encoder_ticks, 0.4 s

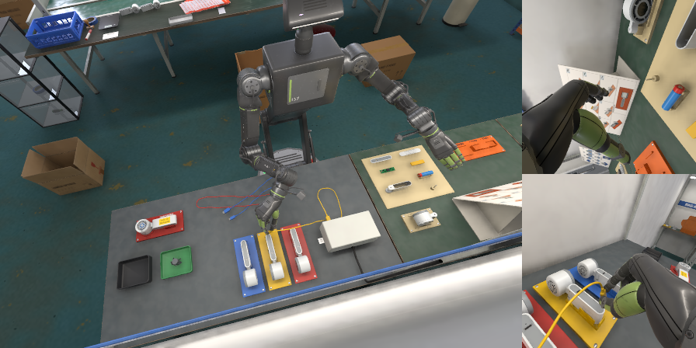R joints 22 12 -19 106 -35 -91 82, 558 -285 124, 51 -13 -85, 32 -89 33, 2, tips 15 34 124, 16 57 126, 7 45 64, -10 42 56, -22 42 51. L joints 6 49 3 120 8 -84 -9, 451 494 163, 6 73 -68, -100 9 1, 96, tips 15 12 123, 21 -106 124, 4 -106 125, -13 -107 122, -28 -104 102. Torso joints 434. Base. Camera 821 -311 1043, -49 5 -87, 23 97 -7
2298,2185,1833,3254,1645,1010,2981,2,15,34,124,16,57,126,7,45,64,-10,42,56,-22,42,51,2119,2600,2080,3412,2138,1091,1945,96,15,12,123,21,-106,124,4,-106,125,-13,-107,122,-28,-104,102,434,0,0,2048

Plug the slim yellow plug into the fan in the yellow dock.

2332,2191,1815,3172,1670,1015,3219,1,17,45,121,18,47,123,7,45,64,-10,42,56,-22,42,51,2117,2600,2080,3412,2137,1092,1946,96,15,12,123,21,-106,124,4,-106,125,-13,-107,122,-28,-104,102,435,0,0,2048
